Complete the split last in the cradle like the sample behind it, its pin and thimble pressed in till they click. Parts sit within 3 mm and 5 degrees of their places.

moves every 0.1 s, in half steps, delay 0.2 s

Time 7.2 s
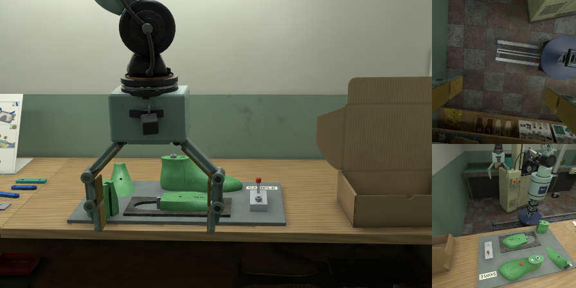C516 R476601479500600500400500505176e399428469

hold
B500497500
B500488500
B500476500
B500463500
B500453500
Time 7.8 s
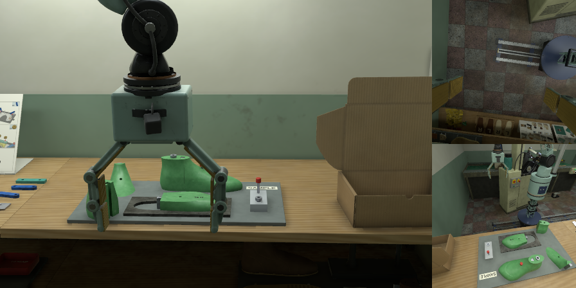C516 R479601479501600500400501505176e400428469

B500446500
B500440500
B500436500
B500436500
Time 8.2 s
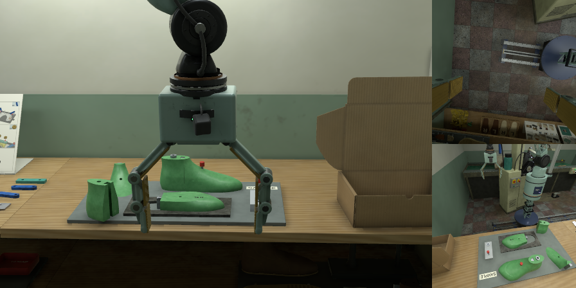C516 R502601477500600500400500505176e424428468

B500439500
B500443500
B500450500
B500459500
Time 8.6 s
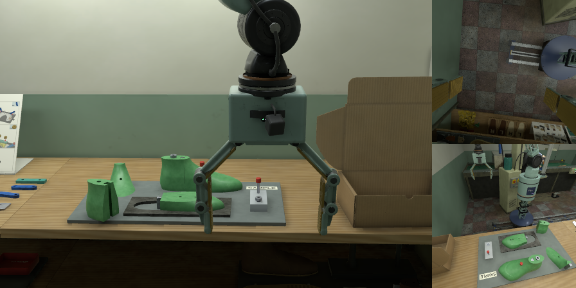C516 R528601476500600500400500505176e450428467

B500470500
B500482500
hold
hold
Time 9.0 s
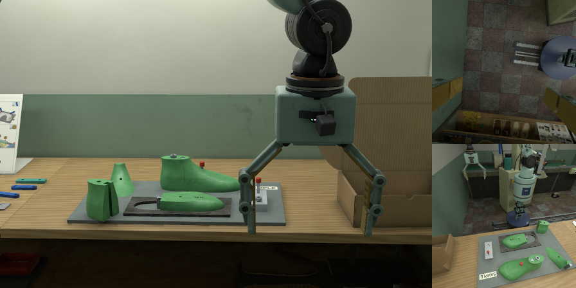C516 R542601475499600500400499505176e464428466

hold
hold
hold
hold
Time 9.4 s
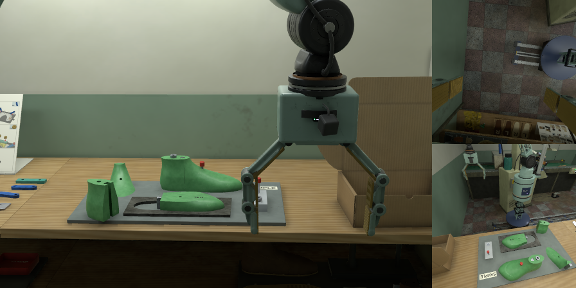C516 R541601475500600500400500505176e464428466

R488502517497506500460
R473506536494514500460
R454508562490522501460
R444510577487526501460
R438510589486530502460
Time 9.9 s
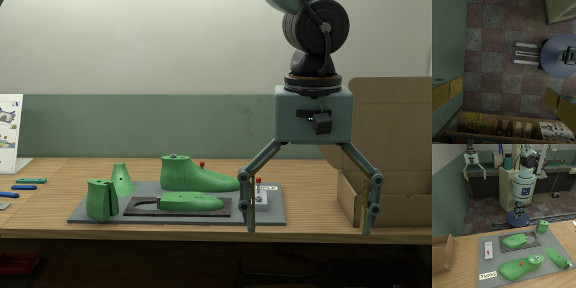C516 R538602480500600498401500512169e462427471

R433510590486532505460
R435512588487534507460
R435512591488534508467
R433512590490532510500
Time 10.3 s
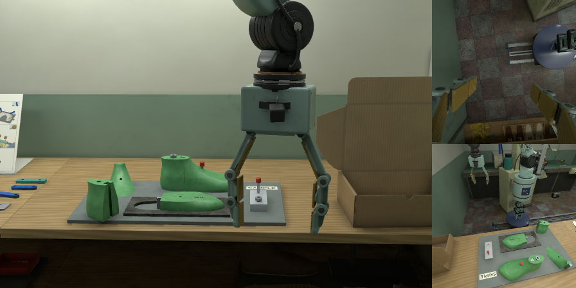C516 R525604498497599487406502534111e459428486

R433512590490532510500
R433512590491534511500
R433512593493534512500
R433512590493534512500
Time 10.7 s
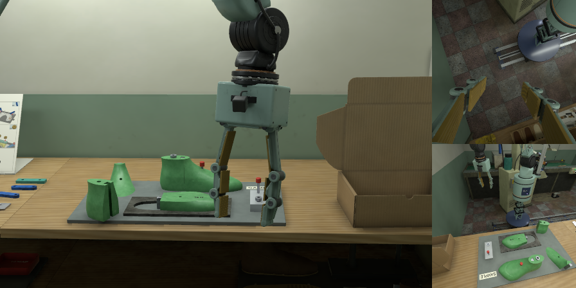C516 R511607517489597479416502555086e458431502

R432512591493534512500
R433512593494534514500
R435512591495534515500
R435514591497534517500
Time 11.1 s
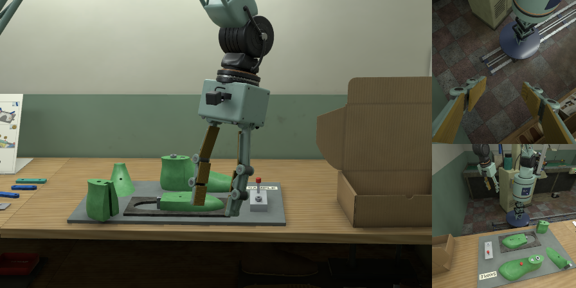C516 R499609534479595476430503571086e457435512

R432514591497534517500
R432512591497536517500
R433510593497536517500
R435512591499536517500
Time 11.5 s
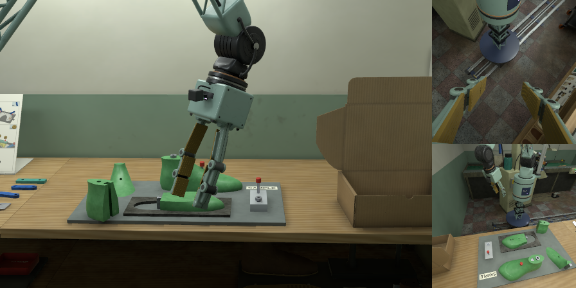C516 R484612555464591477451503587086e458443527

R435512594501536518500
R433512593501536518500
R436512593502536517500
R433512593504536519500
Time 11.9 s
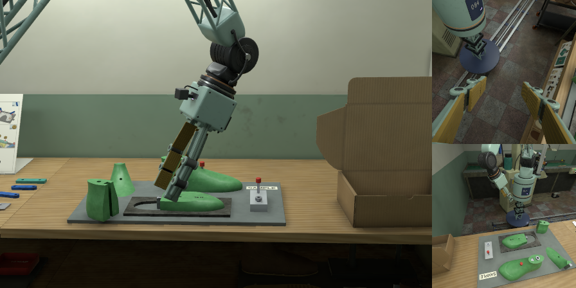C516 R470614574451586484473503596086e459450537

R436510593505536517500
R436510596505536517500
R435510594505536517500
R436510596506536519500
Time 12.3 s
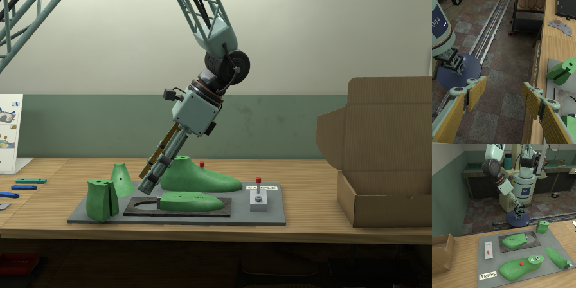C516 R456616593440580495496503600086e458455545

R437510594508536517500
R437510594509538516500
R438510594509538516500
R439508590509536516500
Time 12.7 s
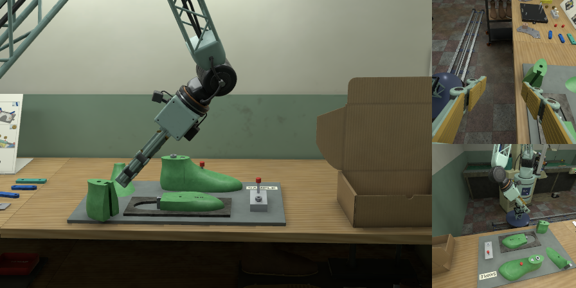C516 R442619613433573511519503598086e456460552

R443510586511534515500
R455506569511528512500
R472504549508522509500
R489502527
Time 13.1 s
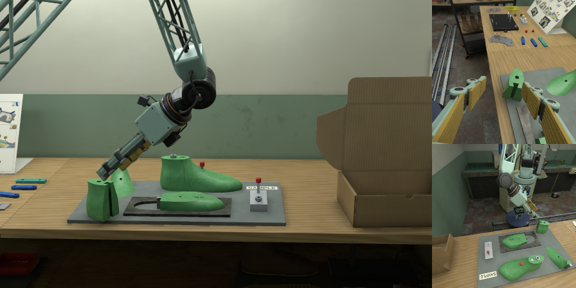C516 R429621630431566529540502591086e452463558

hold
R503498503
R501498501503502500500
hold
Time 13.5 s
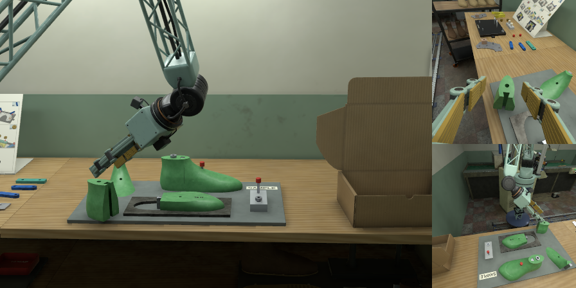C516 R427621635431564535546501589086e452464559

hold
R497512508
R491526514
R484542521501502501500
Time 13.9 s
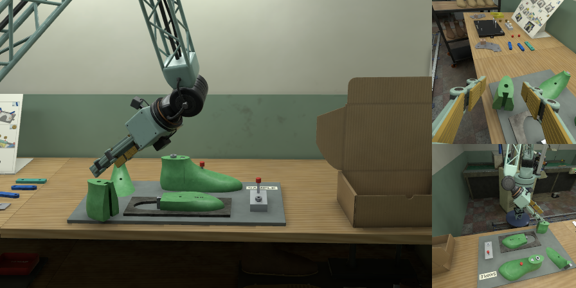C516 R427621635432563536547501588086e452464559

R481548523
R481546521503502500500
R483538514
R486528505
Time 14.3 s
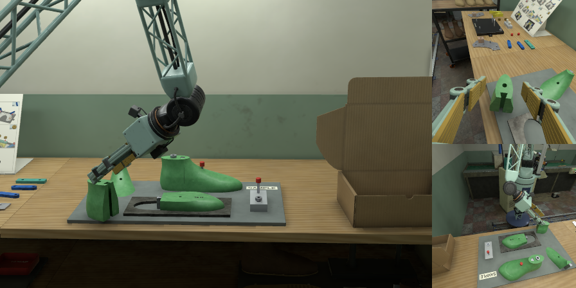C516 R423630640431563537547501588086e452472566

R489520505
R493512504
hold
hold
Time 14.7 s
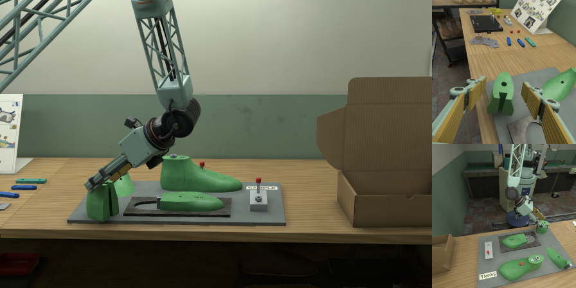C516 R420636641431562537548500588086e452475569

R501500499500500500460
R501500499500500500460
R501500501500500500460
R500500500500500500460
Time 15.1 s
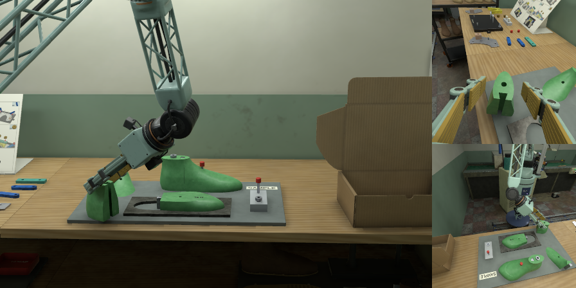C516 R420636641431563537548500588084e452475569

R500500500500500500460
R500500500500500500460
R500500500500500500490
R500500500500500500490
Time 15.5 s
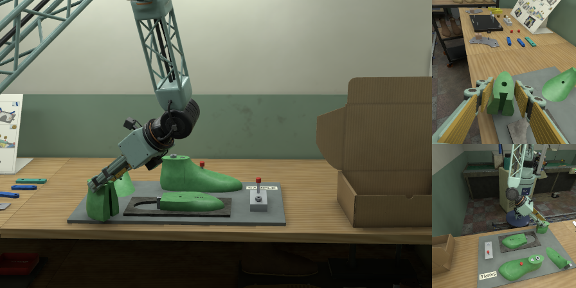C516 R420636641432562537548500588051e452475569

R500500500500500500490
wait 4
R506484503500498500500
R515470508500496500500
R538464517500486500500
R560468529500476500500
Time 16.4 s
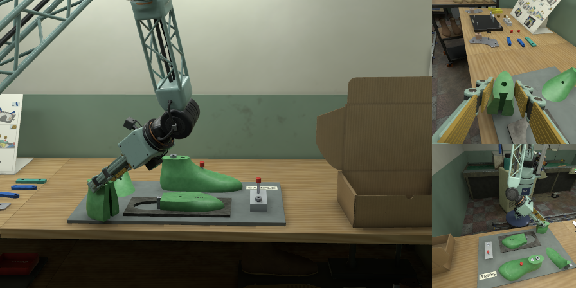C516 R421634642431563537547500588050e452474568

R577474538501470501500
R584474540504470502500
R584474540504472502500
R581476539504474502500
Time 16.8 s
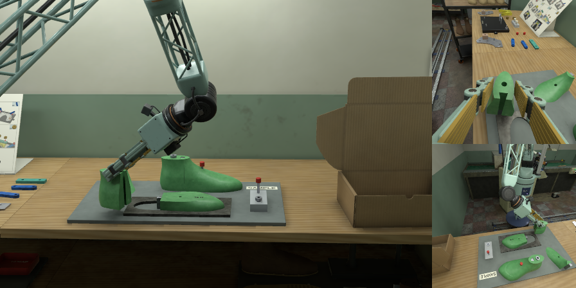C516 R434627647426563522529501596050e457481570

R571480535504476502500
R557486529504480502500
R533500518504490502500
R515514510504498502500
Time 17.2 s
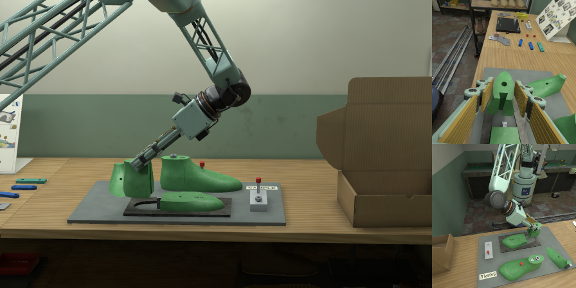C516 R450623655423563506509501600050e464495575

R503514503
hold
hold
hold
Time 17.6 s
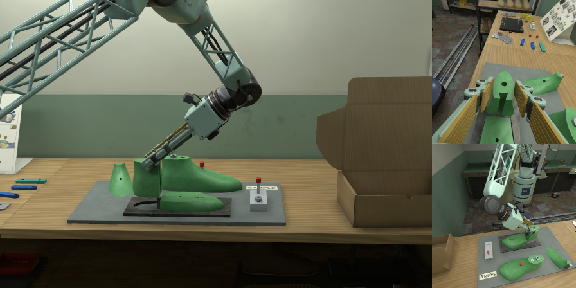C516 R454625657422563506507499600050e465499576

hold
hold
R501500499
R500504497501498501500
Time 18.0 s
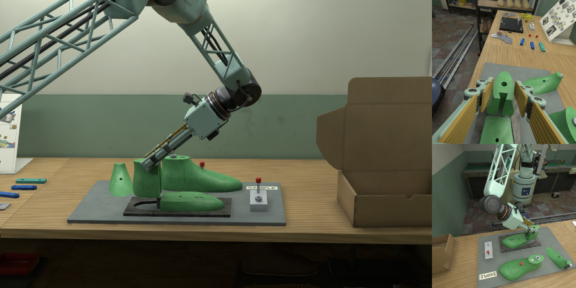C516 R454625657422563506507499600050e465498576

R500508497
R500512497
R501512499
R500510500
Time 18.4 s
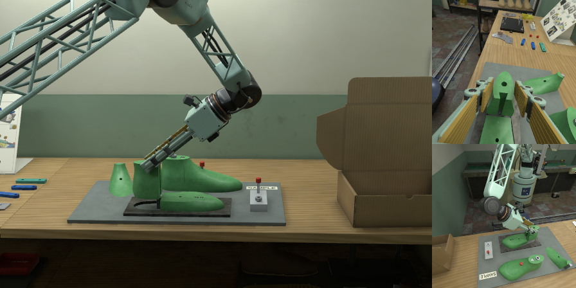C516 R454626656422563505506499600050e465499576

R500510500
R500510500
R500512500
R501510499
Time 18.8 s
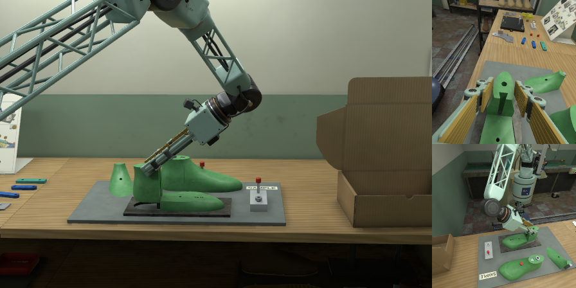C516 R454629656422563505506499600050e466501577

R501510499
R503510500
R501510501
R500510500
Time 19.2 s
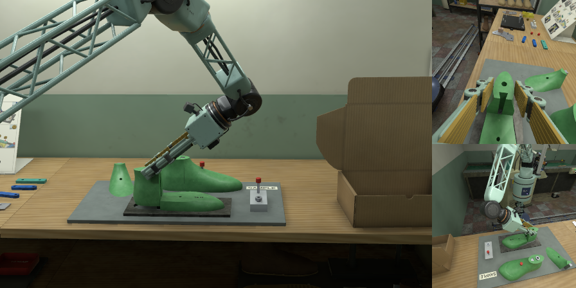C516 R454631656422563505506499600050e467503578

R500510500
R500510500
R501510499
R501510499
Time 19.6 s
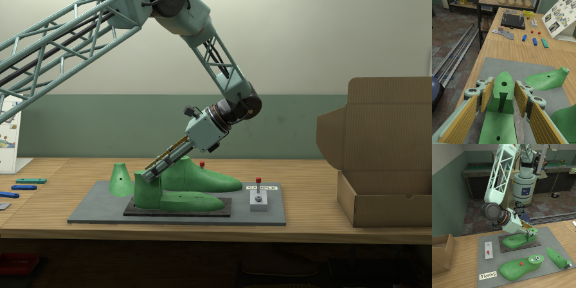C516 R454634656422563505506499600050e467505578

R500510500
R500506500
hold
R500502500
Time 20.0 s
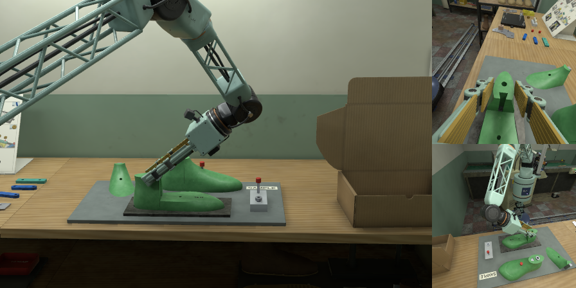C516 R454636656422562505506499600050e467506579

hold
hold
hold
R500500500500500500519
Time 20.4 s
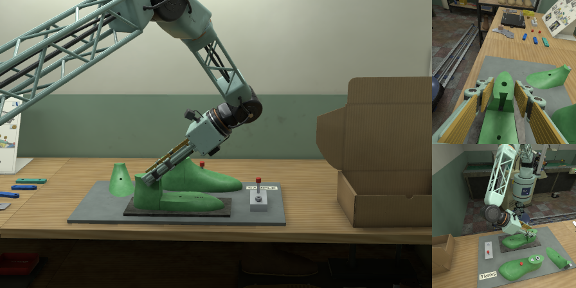C516 R454636656422562505506499600050e467507579

hold
hold
hold
R500498500501500501530
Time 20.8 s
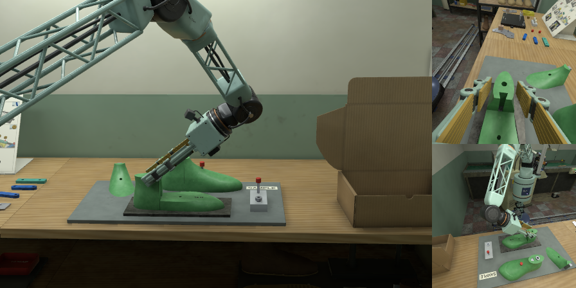C516 R454636656422562505506499600070e467507579

R501486501
R504470504500502500500
R497460514500514497500
R484464524500528497500
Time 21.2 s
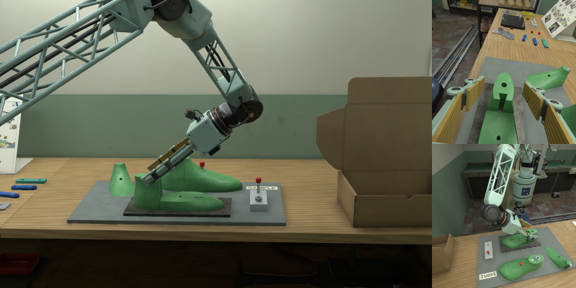C516 R454633656421562506506499600100e467505578

R472472532499536499500
R468482536499538499500
R466488537500538497500
R466492537500540497500
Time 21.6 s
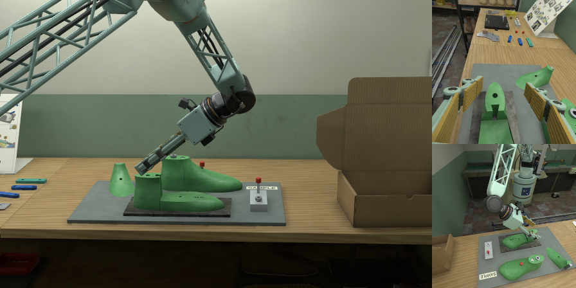C516 R450627663425563522529500596100e463492574

R466496537500540497500
R466500537499538499500
R466498537499538499500
R466500537500538497500
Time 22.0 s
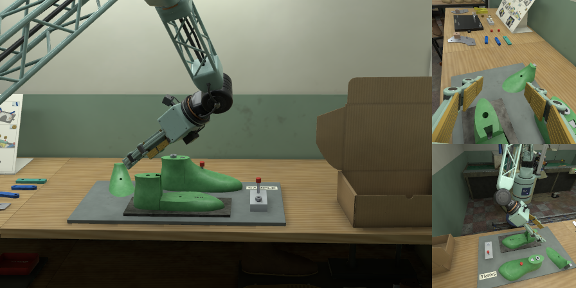C516 R443626671435563542554500584100e456482572

R468500536499538496500
R466500537497538497500
R465502538499540499500
R466504537499540499500
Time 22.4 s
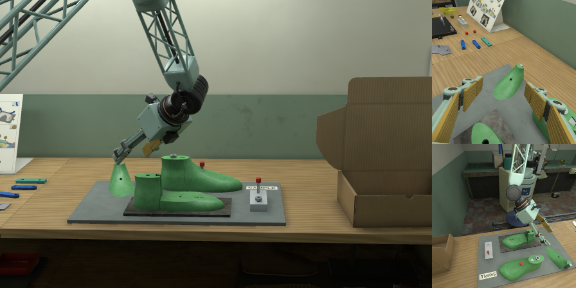C516 R436626678449565557575500566100e445474572

R468510536499538499500
R468516536497538497500
R469520534499538496500
R471524530500538497500
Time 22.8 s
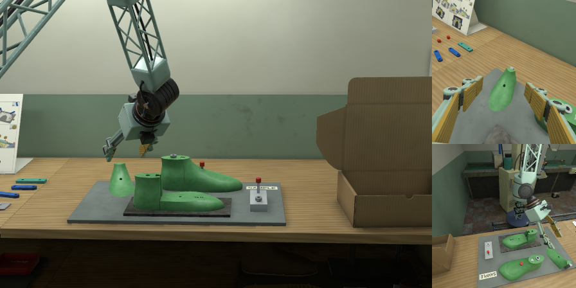C516 R429628686467566568590501543100e433470576

R477528525499536499500
R479526522499530499500
R487516515500520497500
R495508510500510497500
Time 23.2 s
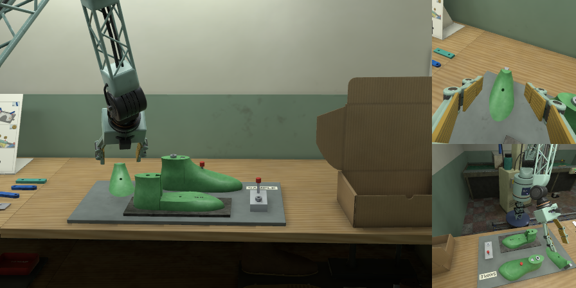C516 R424634691484567573598501520100e421471581

R500500503
hold
hold
hold
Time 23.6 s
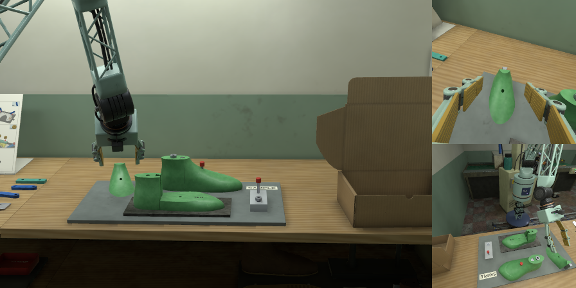C516 R423634692488567573599500516100e418471582

R498518510
R496538523500502500500
R493558534
R493562537
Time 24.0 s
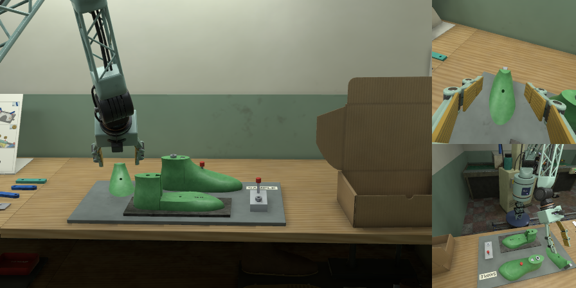C516 R423638694488567573599500516100e418474584

R496560534
R496554531
R496540523
R498528516
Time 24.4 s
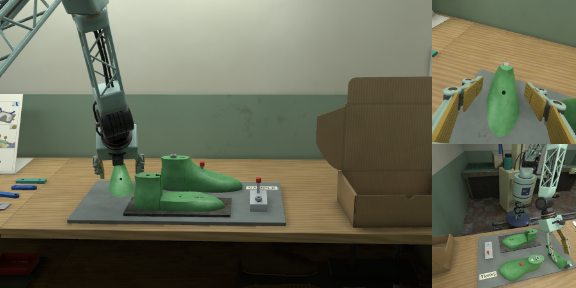C516 R422650702488567573599501515100e418486592

R500514508
R499504501
hold
R500500500500500500460
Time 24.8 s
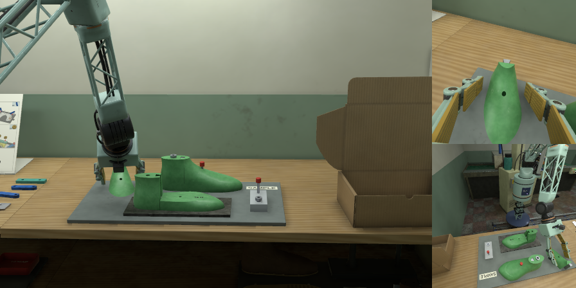C516 R421654704488567573599500515100e418490594

R500500500500500500460
R500500500500500500460
R500500500500500500460
R500500500500500500460
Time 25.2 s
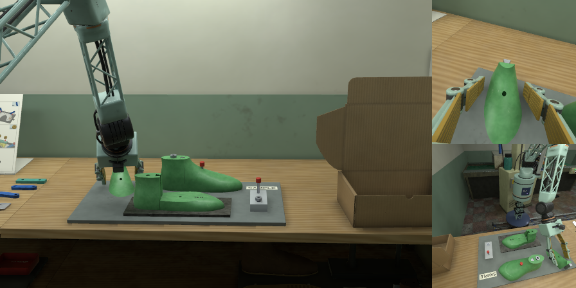C516 R421654704489567573599500515080e418490594

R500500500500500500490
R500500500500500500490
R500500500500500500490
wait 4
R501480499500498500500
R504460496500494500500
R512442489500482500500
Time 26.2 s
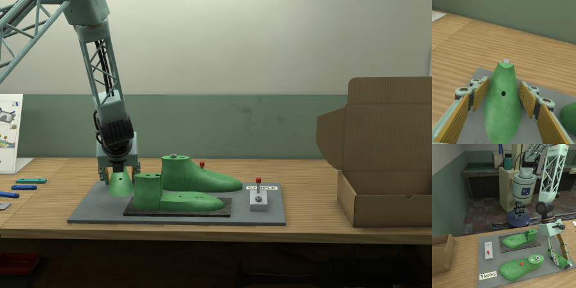C516 R421654704488567573599500515073e418489594

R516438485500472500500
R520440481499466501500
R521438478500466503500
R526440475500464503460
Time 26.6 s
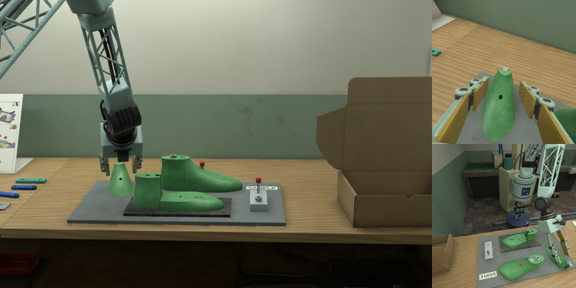C516 R424642702480567572596499528073e424481587

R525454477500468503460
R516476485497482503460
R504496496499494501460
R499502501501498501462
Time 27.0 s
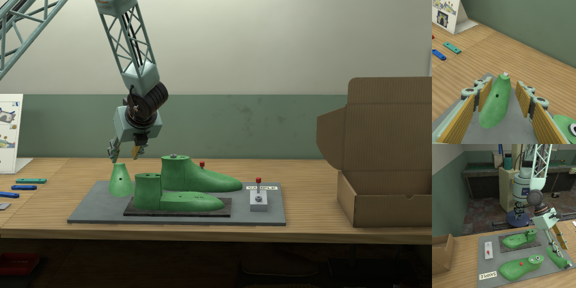C516 R428631697465567565588499548045e432476581

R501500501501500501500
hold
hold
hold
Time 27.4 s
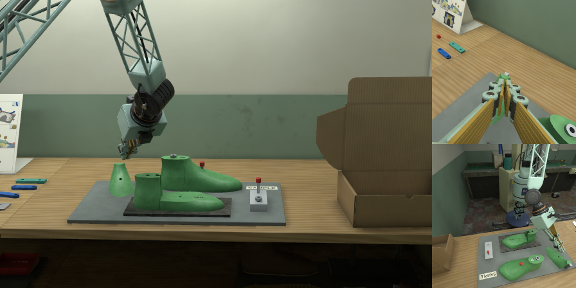C516 R429631697464567565587500549000e433477581

R500500500500500500540
R500500500500500500540
R500500500500500500540
R500500500500500500540
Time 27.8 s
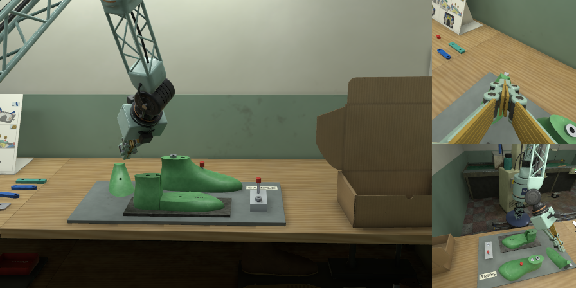C516 R428631697464567565587500549005e433477581

R500500500500500500540
R500500500500500500540
R500500500500500500540
R500500500500500500538
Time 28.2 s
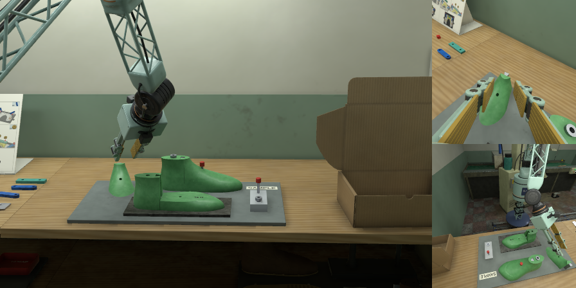C516 R428631697464567565587500549062e433477581

hold
hold
hold
hold
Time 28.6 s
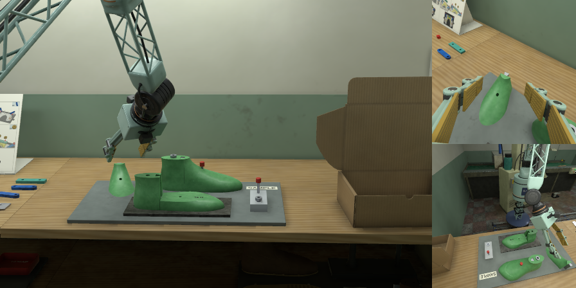C516 R428631697464567565587500549100e433477581

R493504496500512500500
R486508491500526500500
R479510487499532499500
R481512485499534499500
R482512484499534499500
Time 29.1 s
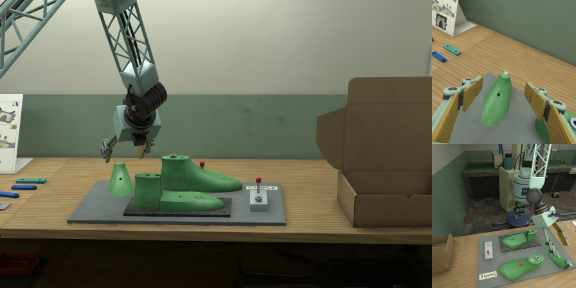C516 R427632696471567569592501539100e430475581

R484514485499532499500
R488510490496522498500
hold
R499498499499502499500
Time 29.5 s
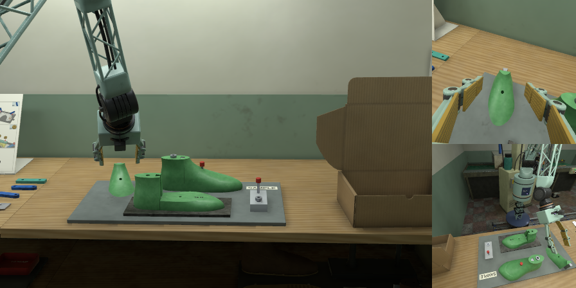C516 R423635693488567573599501516100e418471582

hold
hold
R500518511
R496538523
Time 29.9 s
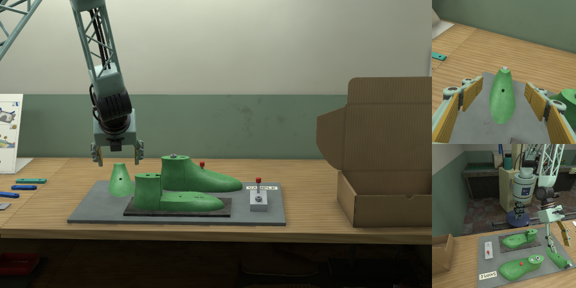C516 R423635692489568573599500515100e417471582

R495556532501500501500
R493560534503500500500
R495558532
R495554530
